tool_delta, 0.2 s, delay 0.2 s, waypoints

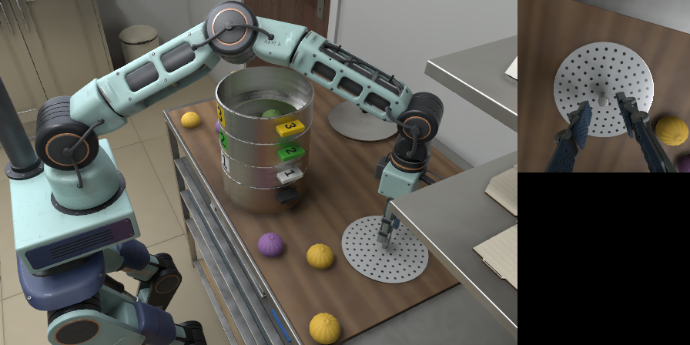R 267 708 614, 0 100 0, -57 0 -82, 42. Base. Camera 789, -1 67 75, 100 1 0

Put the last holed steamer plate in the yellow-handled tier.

R500500522500501500499 B500500500
